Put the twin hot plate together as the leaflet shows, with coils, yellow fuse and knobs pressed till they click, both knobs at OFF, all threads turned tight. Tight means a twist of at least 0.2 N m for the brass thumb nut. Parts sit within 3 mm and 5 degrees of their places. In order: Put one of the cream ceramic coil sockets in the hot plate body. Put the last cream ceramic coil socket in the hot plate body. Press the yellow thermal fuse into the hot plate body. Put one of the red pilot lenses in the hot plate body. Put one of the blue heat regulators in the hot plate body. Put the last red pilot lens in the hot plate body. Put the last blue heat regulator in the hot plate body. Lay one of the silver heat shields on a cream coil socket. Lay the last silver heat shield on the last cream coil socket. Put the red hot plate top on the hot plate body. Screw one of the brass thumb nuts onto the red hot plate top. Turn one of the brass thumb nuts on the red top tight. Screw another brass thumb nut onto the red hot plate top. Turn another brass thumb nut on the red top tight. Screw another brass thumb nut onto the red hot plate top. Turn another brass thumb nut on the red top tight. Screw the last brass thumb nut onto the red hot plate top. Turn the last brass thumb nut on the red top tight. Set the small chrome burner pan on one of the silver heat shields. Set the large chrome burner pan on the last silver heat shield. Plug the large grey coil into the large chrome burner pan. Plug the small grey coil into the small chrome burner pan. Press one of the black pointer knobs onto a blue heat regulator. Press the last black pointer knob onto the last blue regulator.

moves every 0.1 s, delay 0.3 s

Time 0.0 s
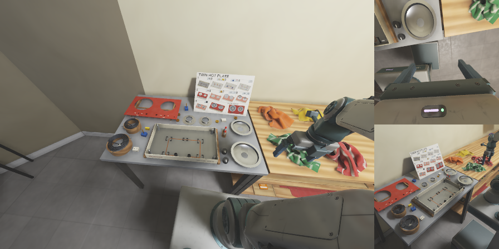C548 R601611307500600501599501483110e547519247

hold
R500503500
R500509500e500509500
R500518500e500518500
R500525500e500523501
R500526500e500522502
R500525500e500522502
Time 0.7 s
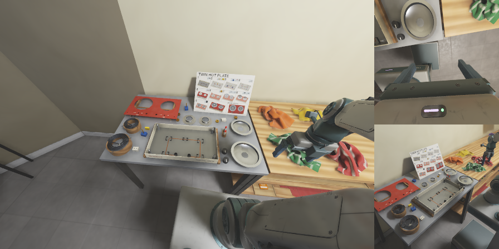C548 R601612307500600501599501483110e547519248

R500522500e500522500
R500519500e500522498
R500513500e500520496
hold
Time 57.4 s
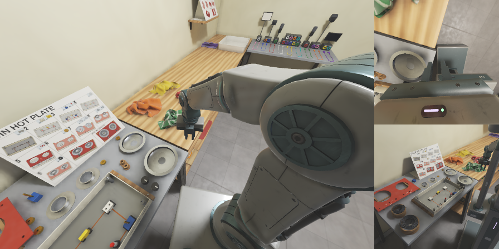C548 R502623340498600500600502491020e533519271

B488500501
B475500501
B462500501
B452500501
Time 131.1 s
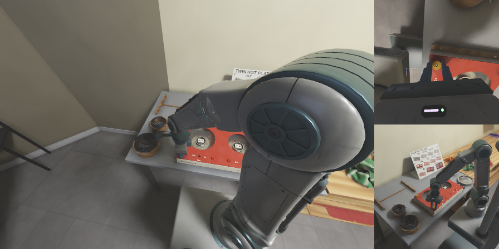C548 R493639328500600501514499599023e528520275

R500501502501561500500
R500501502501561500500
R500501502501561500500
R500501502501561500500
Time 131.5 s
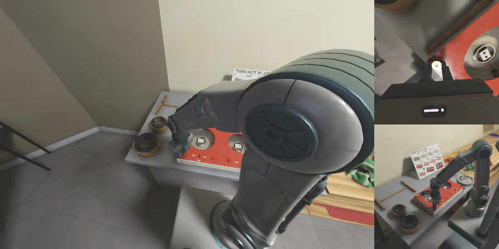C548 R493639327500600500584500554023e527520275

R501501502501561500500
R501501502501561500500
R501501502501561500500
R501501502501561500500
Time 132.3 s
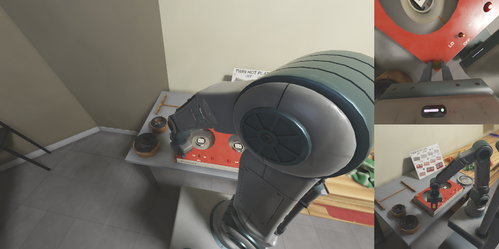C548 R492639327499600500542501409023e526520274

R501500501501523500500
hold
hold
R500500500500496500500
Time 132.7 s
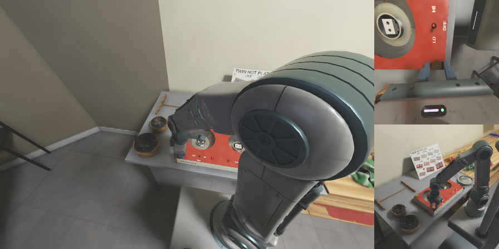C548 R492639328500600501486501401035e526520273

R500500500500476499500
R500500500500455499500
R501500500500442500500
R501500500499440500500
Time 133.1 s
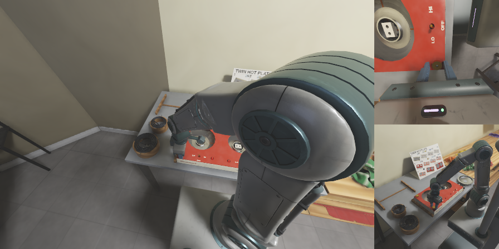C548 R492639328500600501497501400035e526520273

R500500500499439500500e499500500
R499500500500439499500
R500500500500439500500
R501500500500440500500
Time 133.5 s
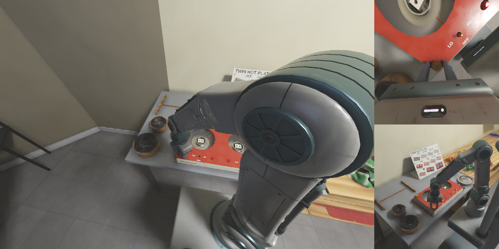C548 R493639328500600501572501431035e526520274

R500500500499440500500
R500500499500439499500
R500500500500439499500
R500500500500440500500
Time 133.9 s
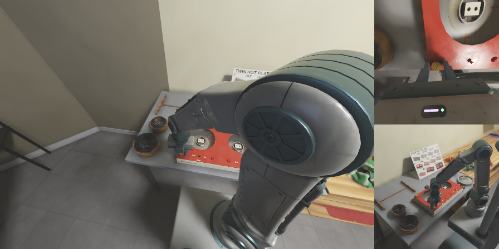C548 R492639328499600501600500509035e527520274

R500500500499440500500
R500500500500439500500
R500500500500439500500
R500500500500440500500
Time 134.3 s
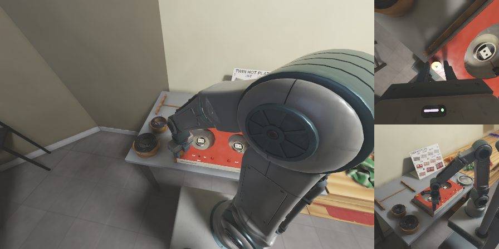C548 R493639328500600501559499581035e528520275

R500500500500440499500
R500500500500439499500
R500500500500439500500e499500499
R500500500500440500500
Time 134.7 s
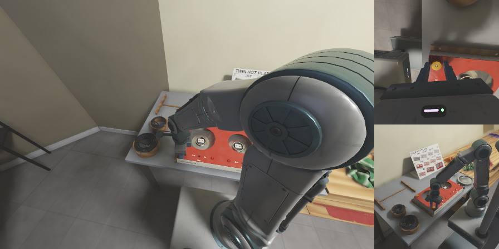C548 R493639328500600501477499597035e529520276

R500500500500440500500
R501500500500441500500
R501500500500449500500
R500499500500461500465
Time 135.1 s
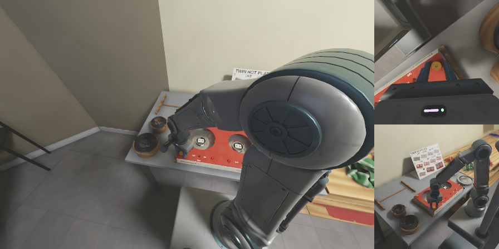C548 R492639328500600501411499546035e529520276

R500499500500477500500
R500500500
hold
hold
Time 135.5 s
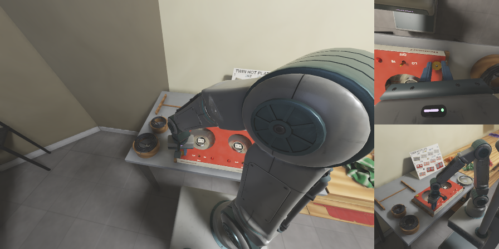C548 R493639328500600501400500491023e530520276

hold
R500500500500524500500
R500500500500548500500
R500500500500560500500
R500500500500560500500
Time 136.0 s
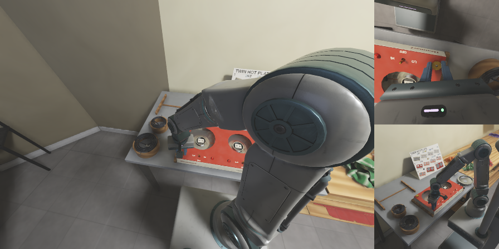C548 R493639328500600501400500501023e529520276

R500500500500560500500
R500500500500561500500
R500500500500561500500
R500500501500561500500
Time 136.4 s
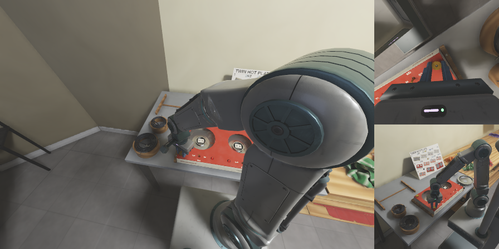C548 R493639328500600501434499576023e529520276

R500500501501560500500
R500500501501560500500
R500500501501561500500
R500499501501561501500
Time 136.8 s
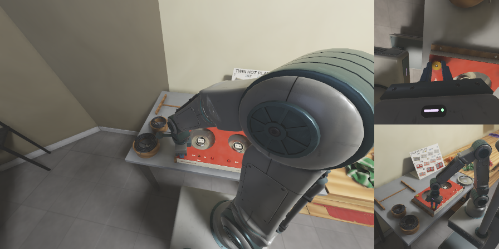C548 R493639328500600501514499599023e528520276

R500499501501560501500
R500499501501560500500
R500499501501561500500
R500499501501561500500
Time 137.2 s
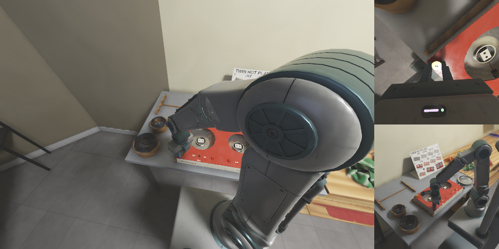C548 R493639327500600501584500554023e528520275

R500499501501561500500
R500499501501561500500e495500496
R501499501501560500500
R501499501501560500500
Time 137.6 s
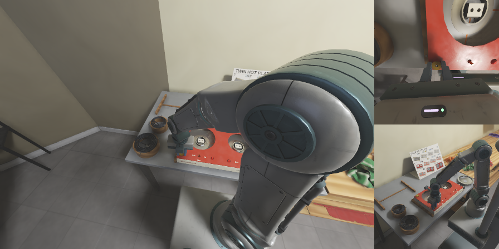C548 R492639327500600501596500472023e527520275

R501499501501561500500
R501499501501559500500
R501499501501551500500
R501499501501539500512
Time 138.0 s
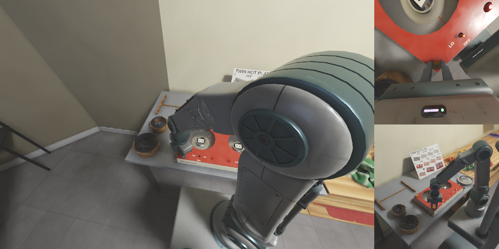C548 R492639327500600501542501409023e525520273

R501499501501523500500
hold
hold
R500500500500496500500
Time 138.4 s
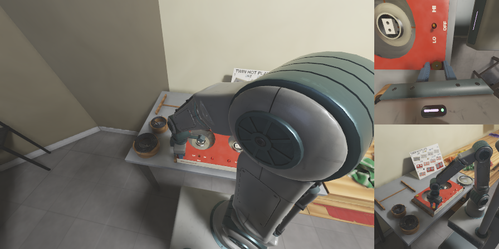C548 R492639328500600501486501401035e525520273

R500500500500476500500
R500500500500454500500
R500500499500442500500
R500500499499440499500
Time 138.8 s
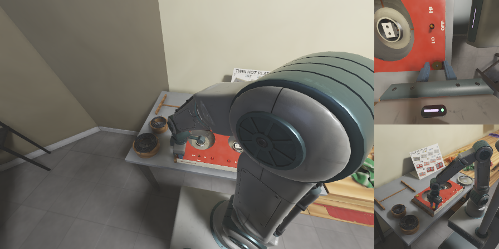C548 R492639328500600501497501400035e525520273

R500500500499440499500
R500500501500439500500
R501499500500439500500
R501499499500440500500
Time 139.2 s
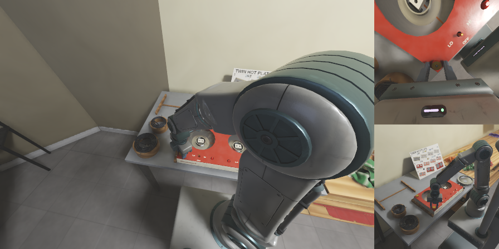C548 R492639328500600501572500431035e526520274

R500500500499440499500
R500500500499439499500
R500500500500439500500
R500500500500440500500
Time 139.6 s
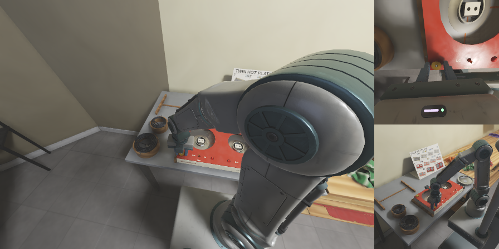C548 R493639328500600501600500509035e527520275

R500500500500440500500e499500499
R500500500500439500500
R500499500500439500500
R501499500500440499500
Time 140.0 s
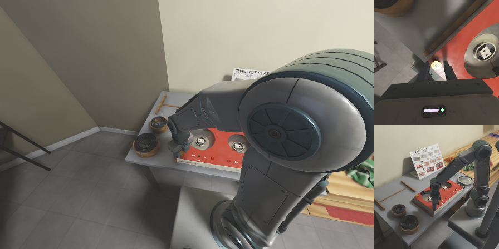C548 R493639328500600501559499581035e528520275

R500500500500440499500
R499500500500439500500
R500500500499439500500
R500500500500440500500
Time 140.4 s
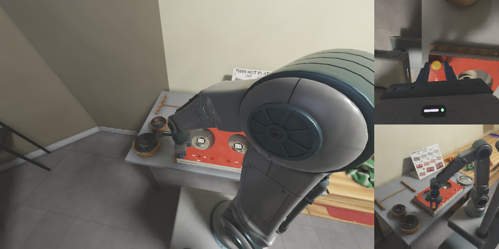C548 R493639328500600501477499597035e528520275

R500500500500440500500
R500499500500441500500
R500499500500449500500
R500500500500461500465
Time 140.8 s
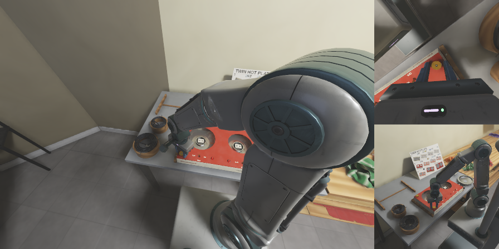C548 R493639328500600501411499546035e529520276

R500500500500478500500
R500500500500491500500
hold
hold
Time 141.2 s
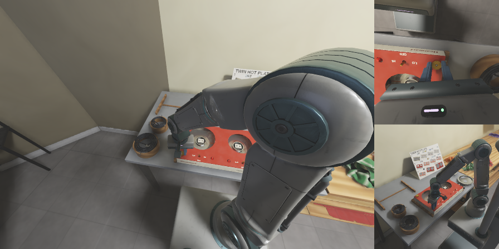C548 R492639328500600501400500492023e530520276

hold
R500500500500524500500
R500500500500548500500
R500500500500560500500
R500500500500560500500
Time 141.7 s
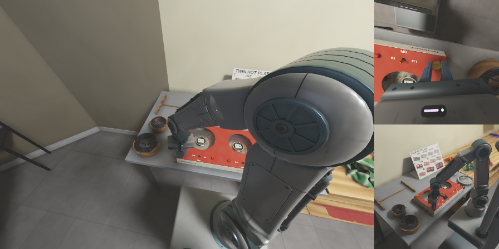C548 R493639328500600501400500492023e530520276

R500500500500561500500
R500500500500561500500
R500500500500561500500
R500500500500560500500e495500497
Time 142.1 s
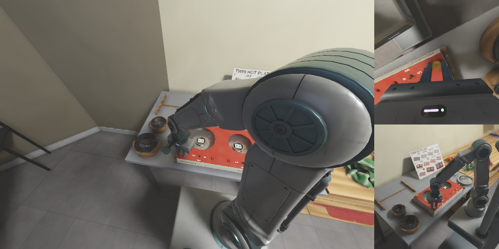C548 R493639328500600501427499568023e529520276

R500500501501560500500
R500500501501560500500
R500500501501561500500
R500500501501561500500
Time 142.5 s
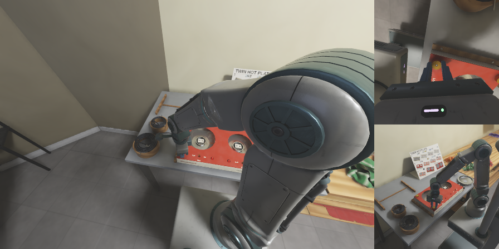C548 R493639327500600501503499600023e528520275

R500500501501561500500
R500500501501561500500
R500500501501560500500
R500500501501560500500
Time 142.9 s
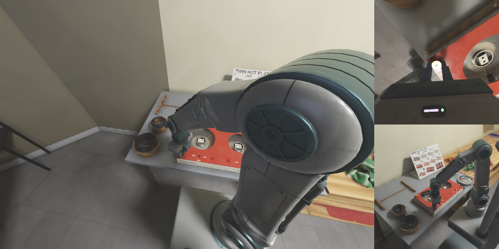C548 R493639327500600500578500563023e527520275

R500500501501561500500
R500500501501561500500
R501500501501560500500
R501500501501560500500
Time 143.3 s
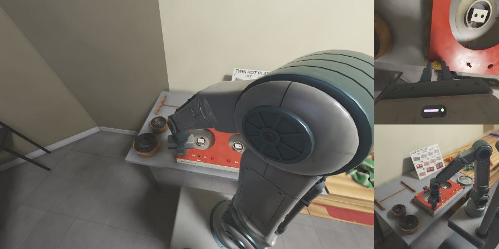C548 R492639327500600500598500482023e527520274

R501499501501561500500
R501499501501559500500
R501499501501551500500
R501499501501540500512
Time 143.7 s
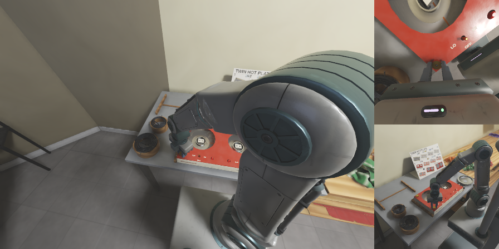C548 R492639327500600500551501414023e526520274

R501499501501523500500
hold
hold
R500500500500496500500
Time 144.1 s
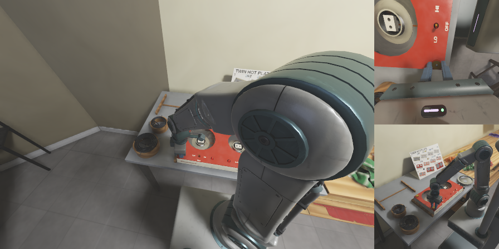C548 R493639328500600501488501401035e526520273

R500500500500476500500
R500500500500454499500
R500501500500442499500
R500500500500440500500
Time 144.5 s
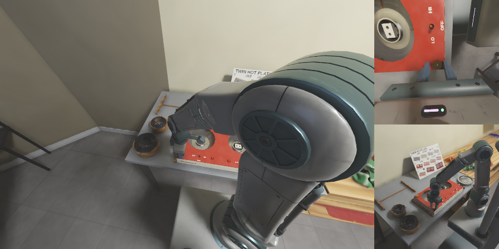C548 R493639328500600501490501401035e526520273

R500500500499440500500
R501500499499440500500
R500500500500439499500
R500500500500439500500e499500499
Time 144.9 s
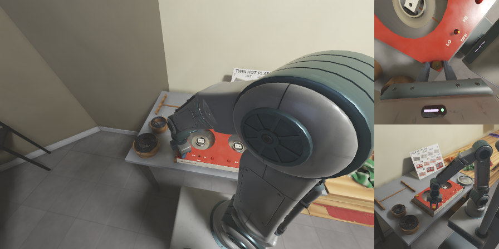C548 R493639328500600502564501423035e527520274

R500500500500439500500
R500500499499440500500
R501500500500440499500
R500500500500440499500
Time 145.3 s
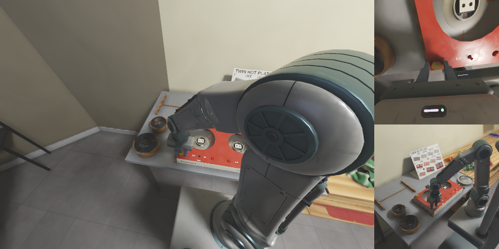C548 R492639328500600501600500499035e527520274

R500500500500439500500
R500500500499439500500
R500500500500439500500
R500500500500440500500
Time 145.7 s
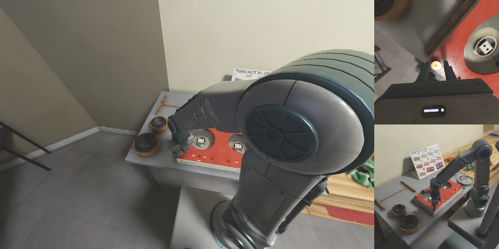C548 R493639328500600501567499574035e528520275

R500500500500440500500
R500500500500440500500
R500500500500439500500
R500500500500439500500
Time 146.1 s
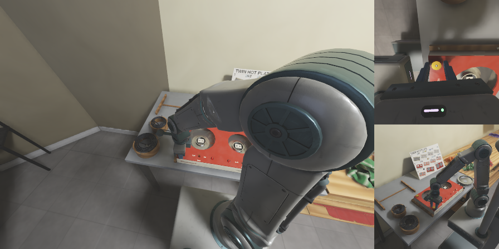C548 R493639328500600501488499599035e529520276

R500500500500440500500
R500500500500441500500e499500499
R500500500500449500500
R500500500500461500465
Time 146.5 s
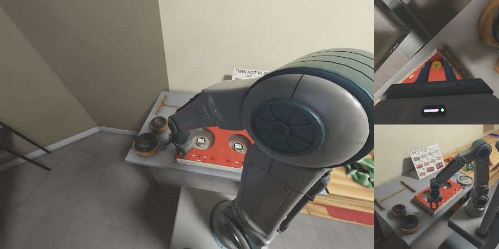C548 R492639328500600501417499555035e529520276

R501500500500478500500
R500500500
hold
R500500500500500500500
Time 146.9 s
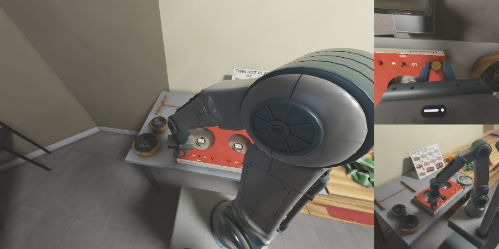C548 R493639328500600501400500494023e529520276

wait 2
R500500500500523500500
R500500500500547500500
R500500500501559500500
R500500500501559500500
